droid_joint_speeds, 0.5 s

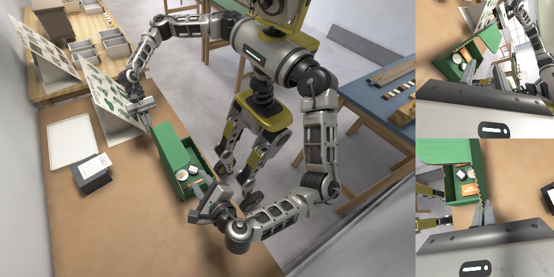R joints 82 43 -99 85 -61 54 -62, 496 -113 173, 0 60 -80, 100 0 0, 2. L joints 31 47 -21 79 -58 89 -32, 454 222 238, -3 -95 -31, -66 -21 72, 39. Torso joints 473. Base. Camera 592 469 806, -34 -52 -79, -85 52 3

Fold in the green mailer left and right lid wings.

[0.00, 0.00, 0.00, 0.00, 0.00, 0.00, 0.00, 1.00, 0.39, -0.02, -0.22, -0.05, -0.58, 0.20, -0.78, 0.62, 0.000, 0.000, 0.000, 0.000]
